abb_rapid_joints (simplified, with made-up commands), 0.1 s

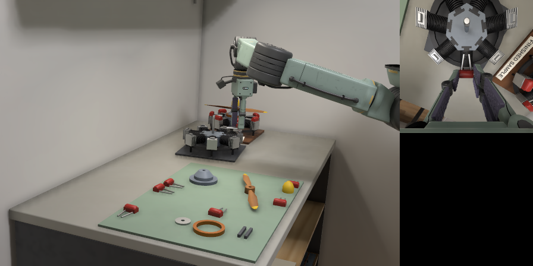R joints -25 105 88 93 75 91 -101, 720 -206 101, 0 0 -100, 54 -84 0, 29. Torso joints 618. Base. Camera 260 1296 442, 36 -90 -24, -92 -38 5
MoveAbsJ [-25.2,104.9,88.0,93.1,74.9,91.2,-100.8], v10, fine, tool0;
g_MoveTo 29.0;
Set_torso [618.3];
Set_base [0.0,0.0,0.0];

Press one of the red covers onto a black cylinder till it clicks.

MoveAbsJ [-25.2,104.8,88.0,93.2,75.0,91.1,-100.9], v10, fine, tool0;
g_MoveTo 17.0;
Set_base [-0.2,-0.1,0.0];
